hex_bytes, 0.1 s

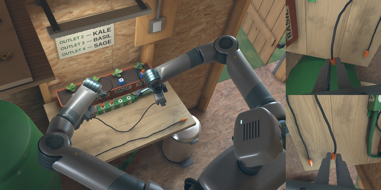R 182 1216 902, 29 94 20, -25 -13 96, 14. L -236 1187 727, -34 93 -12, 68 16 -71, 14. Base. Camera 1314, 5 79 61, 100 -7 0

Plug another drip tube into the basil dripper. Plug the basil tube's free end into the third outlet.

8AD8437B78038BF876FF485F75678C7F58CA77DFF4800800800
